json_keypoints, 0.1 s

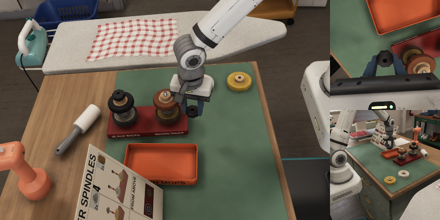R 556 118 163, 1 -1 -100, 97 -26 1, 36. Base. Camera 542 739 903, 10 -64 -76, -99 -3 -10
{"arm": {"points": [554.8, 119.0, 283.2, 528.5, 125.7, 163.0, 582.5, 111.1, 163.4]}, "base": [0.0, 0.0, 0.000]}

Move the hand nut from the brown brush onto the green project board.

{"arm": {"points": [535.7, 135.2, 258.0, 529.3, 141.5, 137.9, 544.4, 128.5, 138.1]}}
